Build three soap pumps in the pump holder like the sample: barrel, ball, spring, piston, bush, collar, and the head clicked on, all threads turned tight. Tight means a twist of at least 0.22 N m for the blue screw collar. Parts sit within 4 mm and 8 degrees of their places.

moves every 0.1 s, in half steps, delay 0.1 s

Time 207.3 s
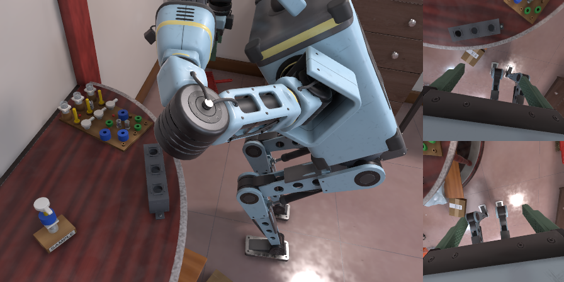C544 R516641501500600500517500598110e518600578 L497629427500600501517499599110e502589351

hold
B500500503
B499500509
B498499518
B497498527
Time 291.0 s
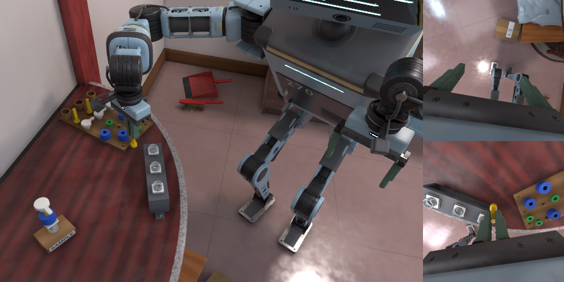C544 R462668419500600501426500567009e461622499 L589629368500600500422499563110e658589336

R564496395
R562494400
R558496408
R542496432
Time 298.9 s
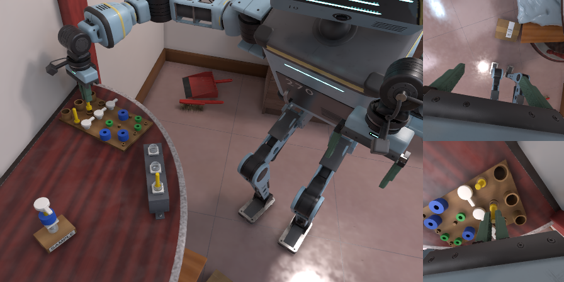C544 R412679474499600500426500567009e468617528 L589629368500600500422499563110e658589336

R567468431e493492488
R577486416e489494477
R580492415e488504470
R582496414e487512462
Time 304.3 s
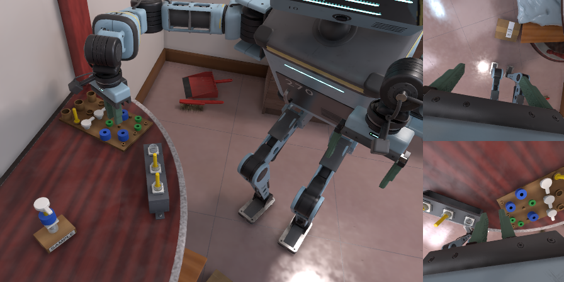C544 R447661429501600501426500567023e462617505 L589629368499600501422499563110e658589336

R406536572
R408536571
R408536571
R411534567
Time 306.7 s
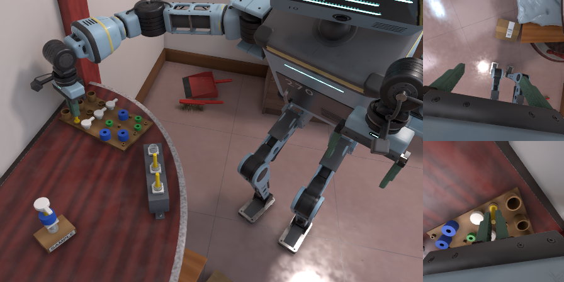C544 R404687462500600500426500567009e463623511 L589629368499600500422499563110e658589336

hold
R500500500500500500497
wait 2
R500482500
R504462499
R523442487
R549434472
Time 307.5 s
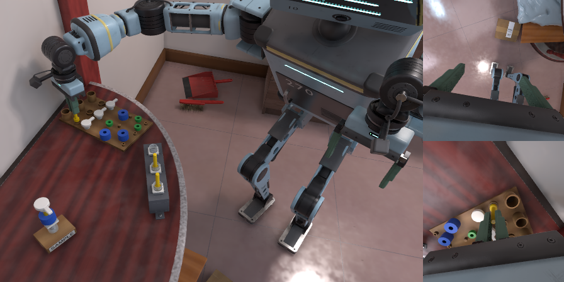C544 R405683462500600500426500567009e463621512 L589629368500600501422499563110e658589336

R577450457
R599476446500500500500
R609488438e501492508
R611490437
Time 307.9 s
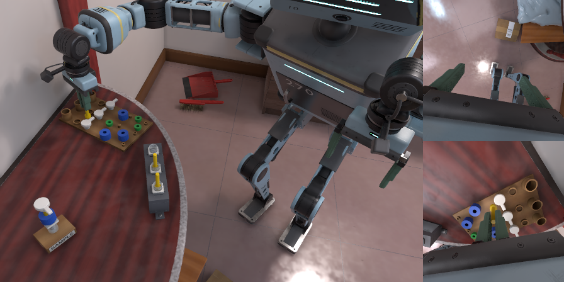C544 R418673455500600500426500567009e464619517 L589629368499600500422499563110e658589336

R611490439
R611490439
R611488437
R609488438
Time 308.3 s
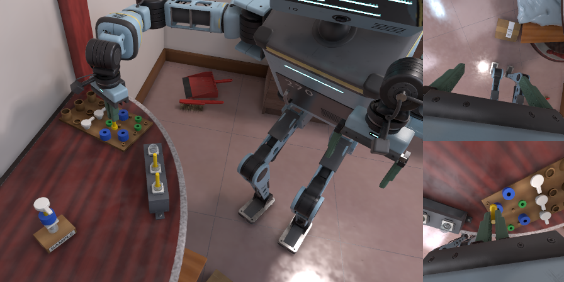C544 R445670439499600501426499567009e463619514 L589629368499600500422499563110e658590336

R603490440
R595490446499500498504e493502445
R572492459
R544496476
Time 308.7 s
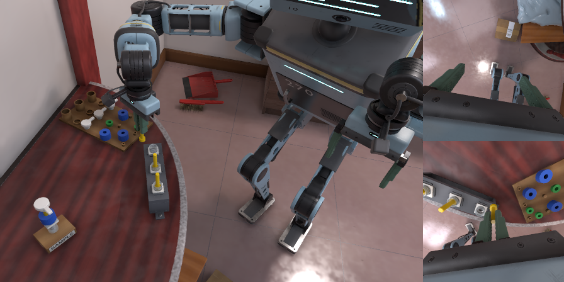C544 R467667426500600501426499567009e461620502 L589629368500600500422499563110e658589336

R520500490
hold
hold
R500500500
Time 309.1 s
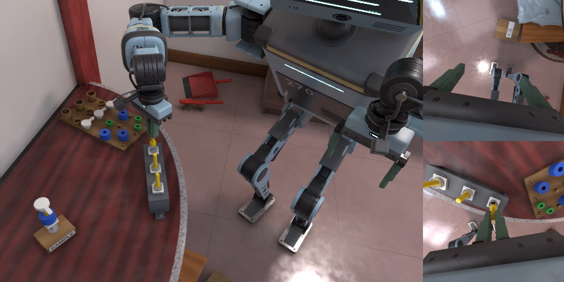C544 R474667423500600501426500567009e461621498 L589629368500600501422499563110e658589336

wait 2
R500504500
R500510500
R500514500
R500514500
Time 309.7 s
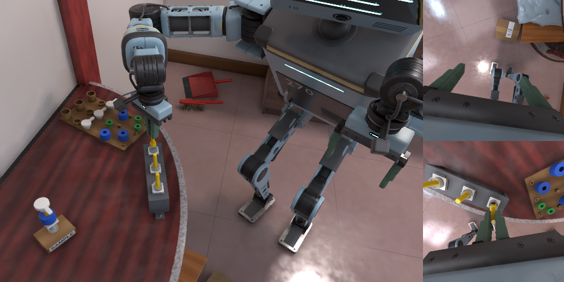C544 R474667423500600500426500567009e461621498 L589629368499600500422499563110e658589336

R500516500
R500520500
R500522500
R500522500
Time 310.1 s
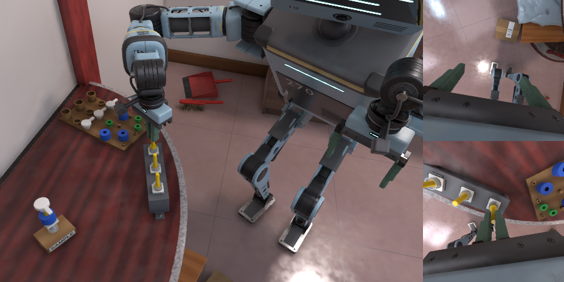C544 R474670423500600500426500567009e461622499 L589629368499600500422499563110e658589336

R500522500
R500522500
R500522500
R500522500
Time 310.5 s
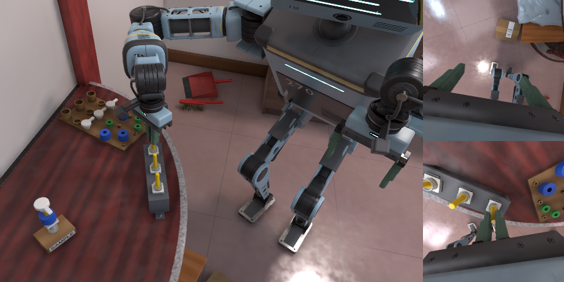C544 R474673423500600500426500567009e462623499 L589629368499600500422499563110e658589336

hold
R501522502500500500500
hold
hold
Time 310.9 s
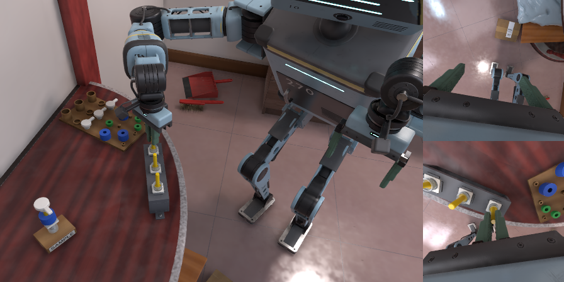C544 R474674423500600500426500567009e462623499 L589629368499600500422499563110e658589336

R500512500
R500504500
R500502500
R501502502500500500511
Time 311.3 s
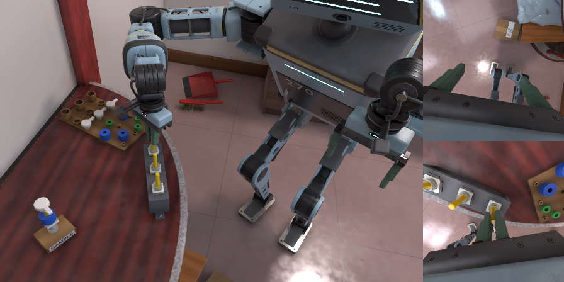C544 R474674423500600500426500567009e462623499 L589629368499600501422499563110e658589336

hold
hold
hold
R499496498
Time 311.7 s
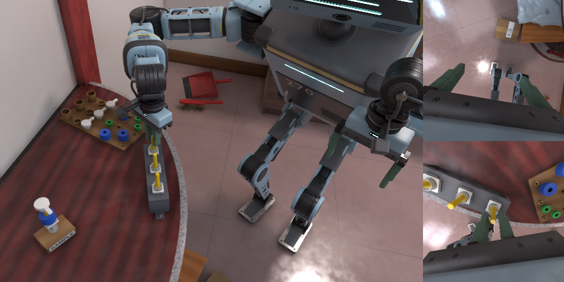C544 R474674423500600500426500567020e462624499 L589629368499600500422499563110e658589336

R499482498
R500464500
R501434502e496470495
R496414506500500500516
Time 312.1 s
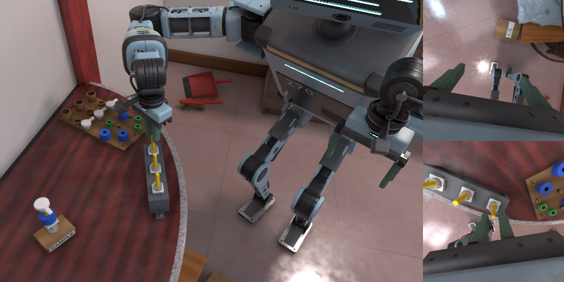C544 R474670423500600500426500567020e461622499 L589629368499600500422499563110e658589336

R483444534
R469494564
R462542577
R462574577
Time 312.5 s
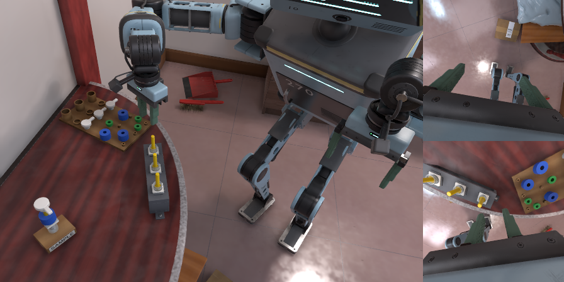C544 R469660432500600500426500567036e462617506 L589629368499600500422499563110e658590336

R464586577
R462586577
R464582572
R468574566
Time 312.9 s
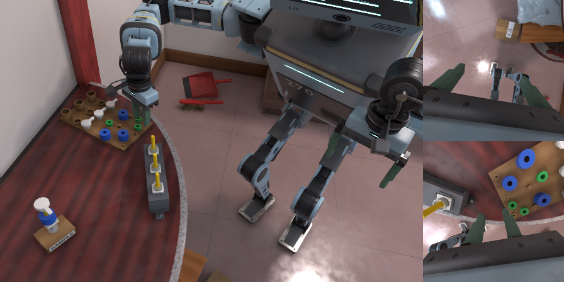C544 R461677447500600500426500567036e467619524 L589629368499600501422499563110e658590336

R477554550
R486532529
R494514511
R498504505
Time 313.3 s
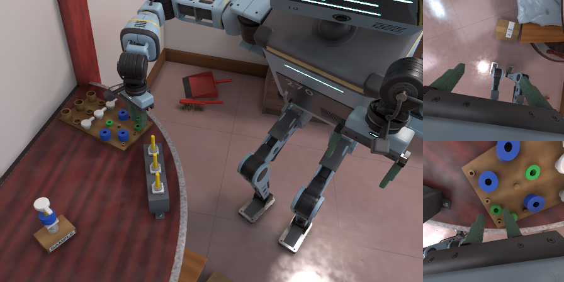C544 R456689459500600500426500567036e470618533 L589629368499600501422499563110e658590336

hold
hold
R498512501
R494522502
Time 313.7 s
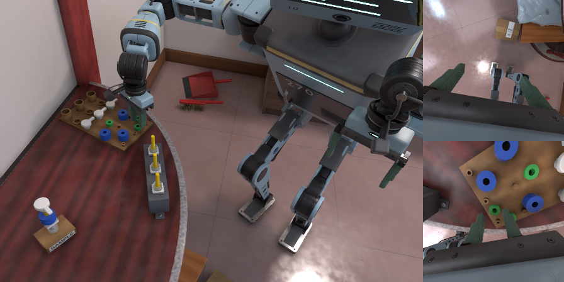C544 R456690459499600500426500567036e471618533 L589629368499600500422499563110e658590336

R496524501
R498520501
R500512500499500498500
hold
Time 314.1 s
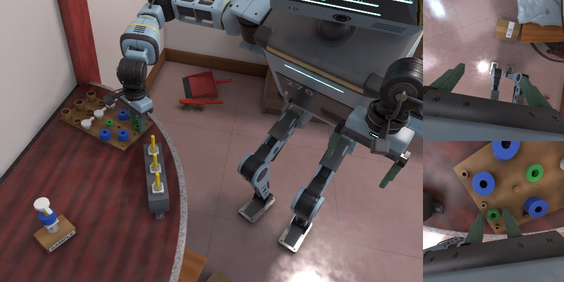C544 R455695459500600500426500567036e470619532 L589629368499600500422499563110e658590336

hold
R500500500500500500473
hold
hold
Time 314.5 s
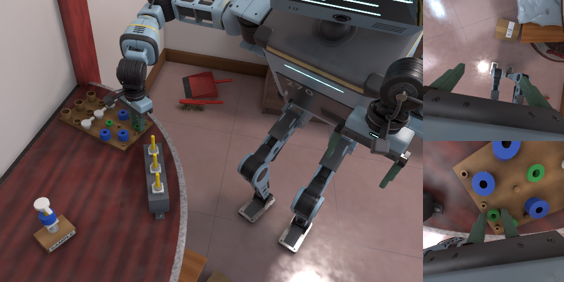C544 R455695459500600500426500567024e470619532 L589629368499600500422499563110e658590336

hold
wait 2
R500482500
R503464492
R512448465
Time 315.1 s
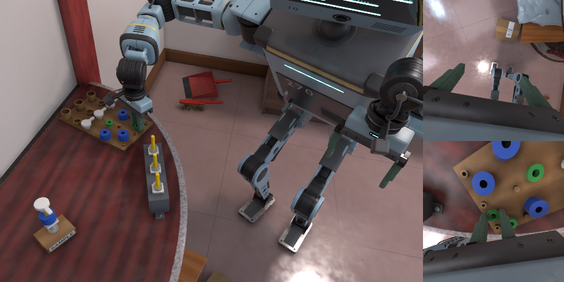C544 R455693459500600500426500567023e471619533 L589629368500600501422499563110e658590336

R524438435e478500455
R531436415e471506432
R534436405e470512413
R537438402e473510403
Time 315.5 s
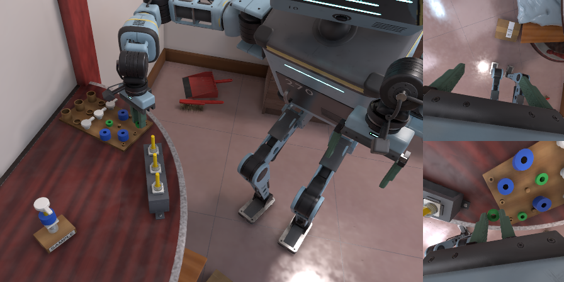C544 R459682449500600499426501567023e466619524 L589629368500600500422499563110e658589336

R536436400e477502397
R535436403501500502500
R536436400
R536436400
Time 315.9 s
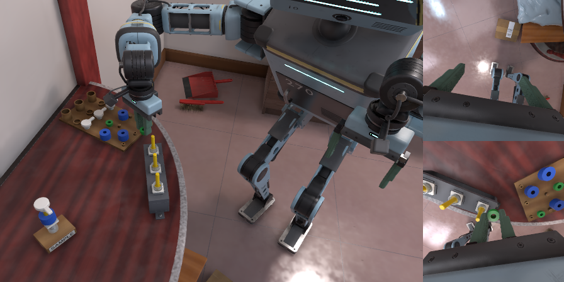C544 R467668428501600500426500567023e461620501 L589629368500600500422499563110e658589336

R536438400
R537446397e514476393
R537464402e519464402
R529514422498500501500e519480428
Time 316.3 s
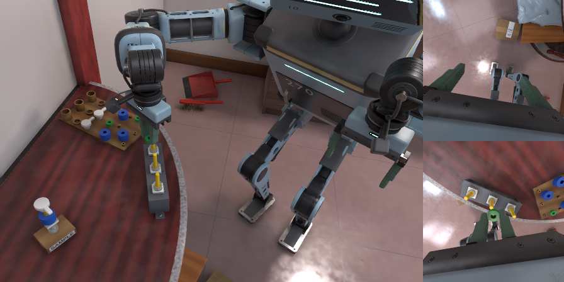C544 R476652402501600501426500567023e462616476 L589629368500600500422499563110e658589336

R521562444e514512460
R510568470
R504548488
R503524497
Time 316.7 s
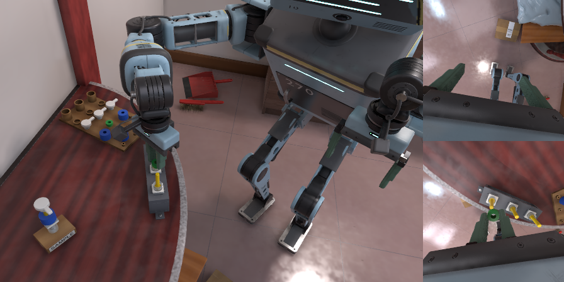C544 R481660389500600500426500567023e466616464 L589629368500600500422499563110e658589336

R500508500
hold
hold
R502504499
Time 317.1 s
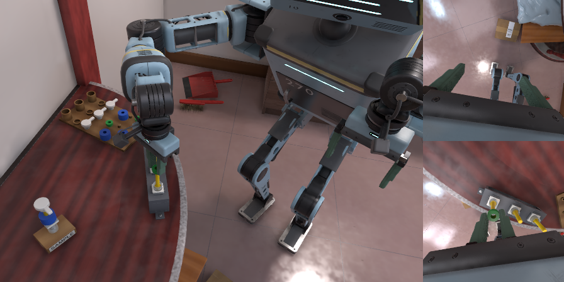C544 R481664389500600500426500567023e466617464 L589629368499600500422499563110e658589336

R502508499
R502512499
R500516500
R500528500
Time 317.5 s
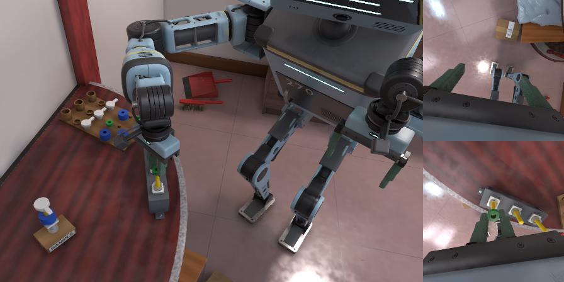C544 R481665389500600500426500567023e466618464 L589629368499600501422499563110e658589336

R500540500
R500546500
R500546500
R501534502
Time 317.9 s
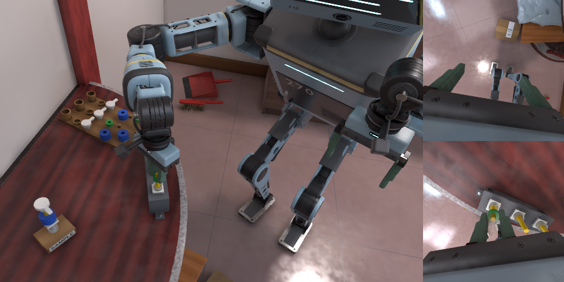C544 R481672389500600500426500567023e467622464 L589629368499600500422499563110e658589336

R500520500
R500518500
R500524500
R501528502
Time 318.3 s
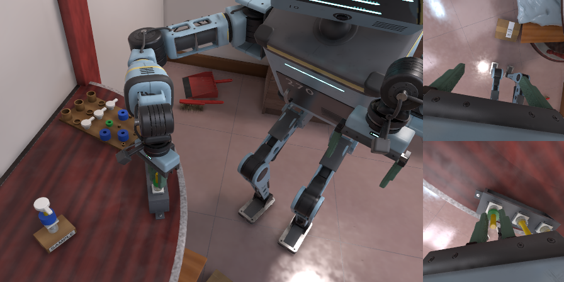C544 R481677389500600499426500567023e467624465 L589629368499600500422499563110e658589336

R501532502
R501536502
R501540502
R501540502e501510502
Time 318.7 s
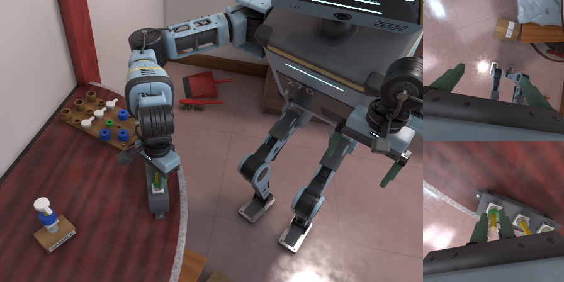C544 R481678389499600499426500567023e467625465 L590629368499600500422499563110e658589336

R501536502
hold
hold
hold
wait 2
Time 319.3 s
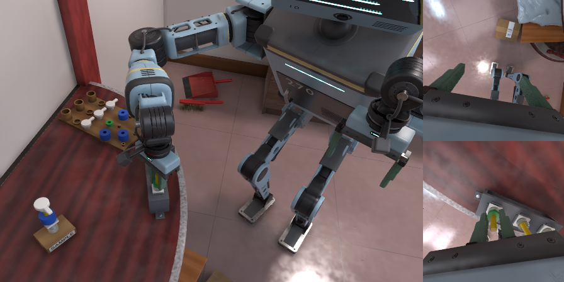C544 R481679388499600499426500567023e467625465 L590629368499600500422499563110e658589336

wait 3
R501520502
R501506502
R501502502
R501502502501500497510
hold
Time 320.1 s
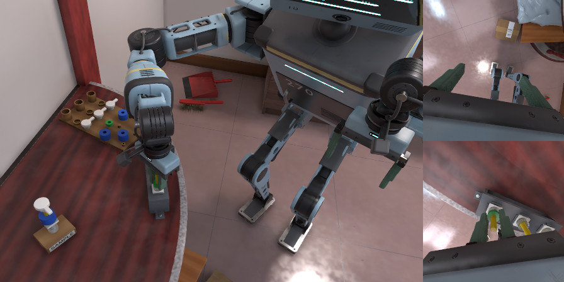C544 R481679388500600499426500567024e467625465 L589629368499600501422499563110e658589336

hold
hold
R500496500
R500482500
R500462500
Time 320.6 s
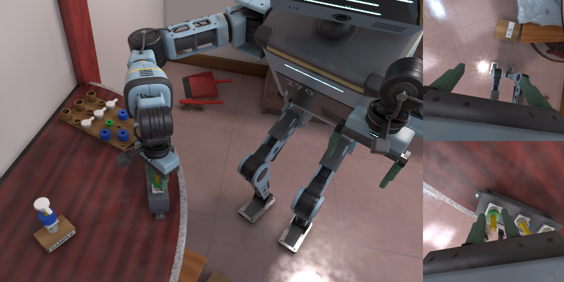C544 R481679389501600500426501567033e467625465 L589629368499600500422499563110e658589336

R499430498
R497404503501500502503e496452495
R481410529e487452527
R460436557500502500500
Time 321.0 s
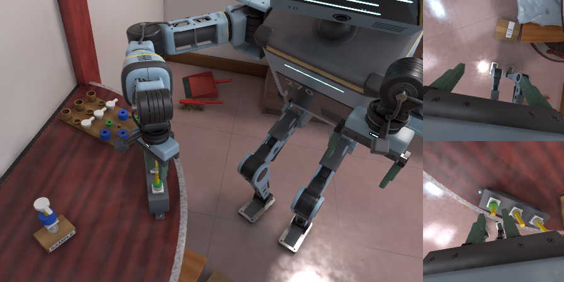C544 R481664389500600500426500567034e466618465 L589629368499600501422499563110e658589336

R445486578499504498500
R437530591502504499500
R435548597
R434548595500502500500e494510604
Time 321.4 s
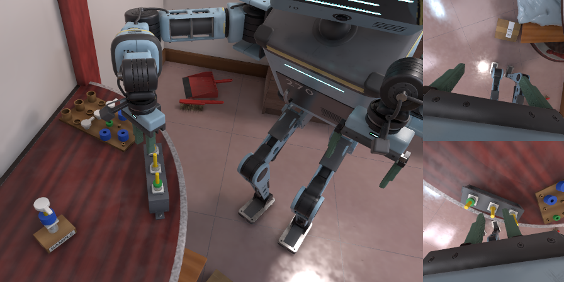C544 R470659405500600500427500569036e462616481 L589629368499600501422499563110e658589336

R436550594500504500500
R435550597
R434550595500504500500
R435548592500504500500
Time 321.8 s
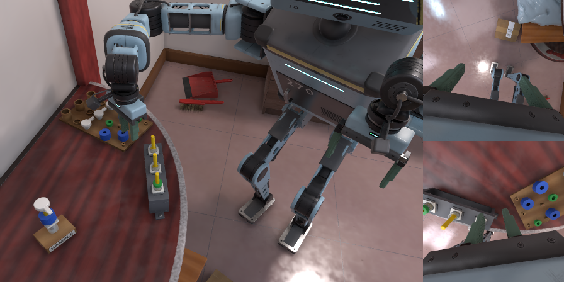C544 R455671427500600500429500570036e461618504 L589629368499600501422499563110e658589336

R436548594
R434548595502504499500
R437546591
R442542583500502500500
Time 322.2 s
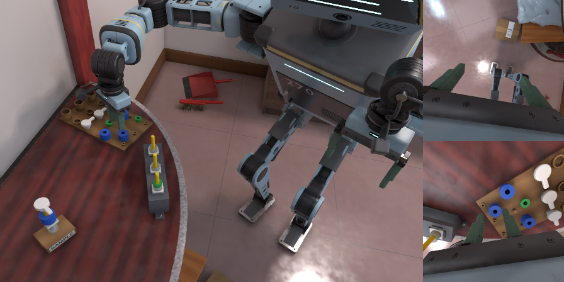C544 R441681448501600500431500572036e465619520 L589629368499600501422499563110e658589336

R458532562
R474520538501502502500
R490508517
R497502503
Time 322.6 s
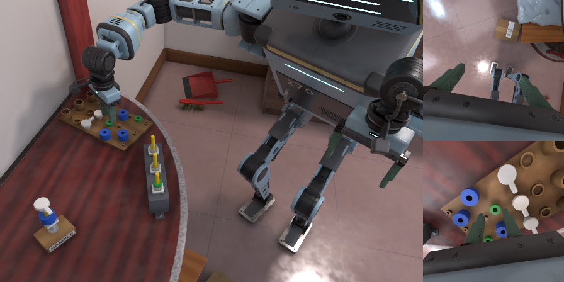C544 R431689462500600500432500573036e468618528 L589629368499600500422499563110e658589336

R500500500
hold
R500502500
R502514499
R501524497
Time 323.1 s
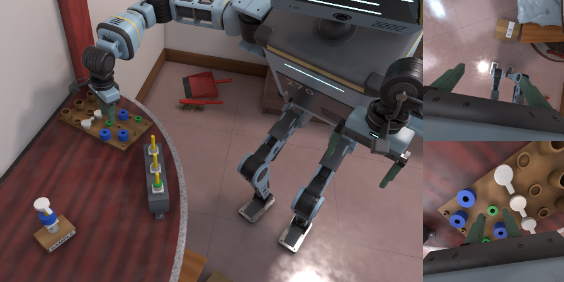C544 R431689462500600500432500573036e468618528 L589629368499600500422499563110e658589336

R501526497
R501524497
R500514500
hold
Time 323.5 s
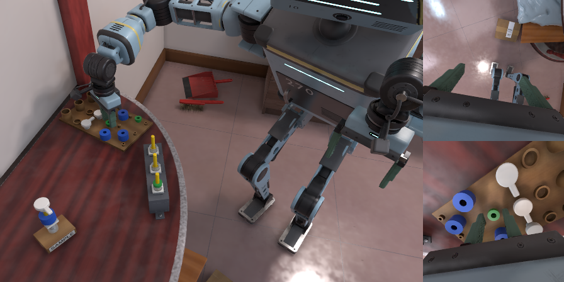C544 R431695462500600500432500573036e468620527 L589629368499600500422499563110e658589336

hold
R500500500500500500473
hold
hold
hold
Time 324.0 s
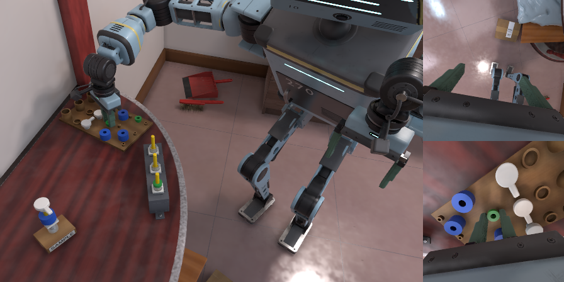C544 R431695462500600500432500573025e468620527 L589629368499600500422499563110e658589336

hold
hold
R502484499
R504466494
R523454472e496486495
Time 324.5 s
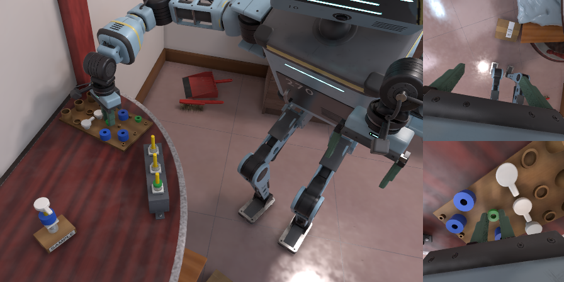C544 R431692462500600500432500573021e468620527 L589629368500600500422499563110e658589336

R545450446e490488480
R559450427
R567454420
R570454416
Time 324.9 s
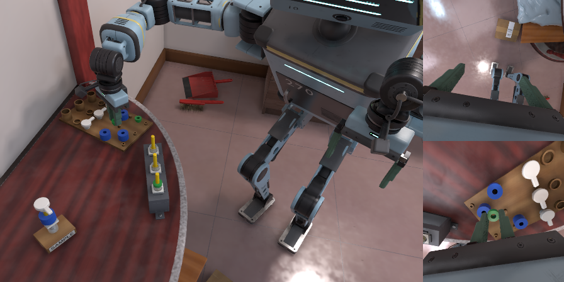C544 R442681449500600500432499573021e466618523 L589629368499600500422499563110e658589336

R570454415
R570454415
R570456415e486494420
R570456415e489490416
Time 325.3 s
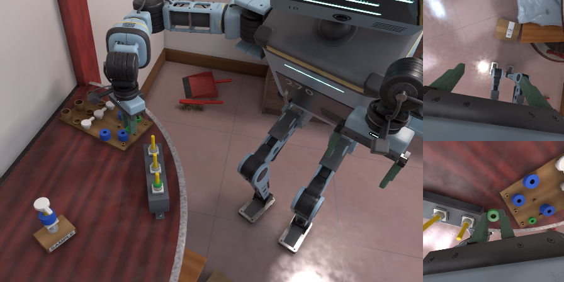C544 R455672432500600501432499573021e462619509 L589629368500600500422499563110e658589336

R568456417e493492412
R565464420e500494412
R561474425e505494414
R545494446
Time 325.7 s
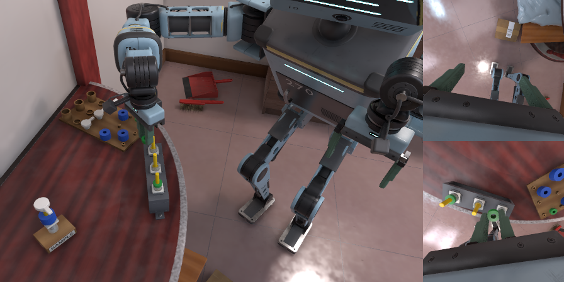C544 R472662412500600501432499573021e461617490 L589629368499600500422499563110e658589336

R526510468
R510512487498500501500
hold
hold
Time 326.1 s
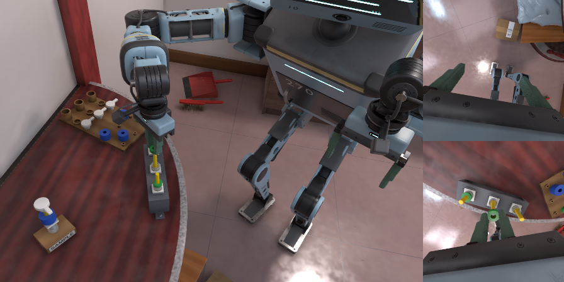C544 R477663406500600500432499573021e462618480 L589629368500600500422499563110e658589336

hold
R500504500
R502508499
R502512499
R501518502
